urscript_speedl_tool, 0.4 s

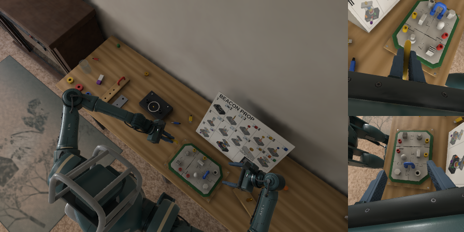R 227 1089 190, -65 71 27, 38 -1 92, 76. L -27 1204 380, 73 65 -23, -32 3 -95, 11. Base. Camera 1324, -1 92 39, 100 1 0

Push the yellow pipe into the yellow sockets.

speedl(in_tool([0.000, 0.000, 0.000, 0.00, 0.00, 0.00]), a=5) # right
rq_move(78) # right
speedl(in_tool([0.140, 0.055, 0.179, -0.43, 0.02, 0.39]), a=5) # left
rq_move(254) # left
set_base([0.000, 0.000, 0.000])
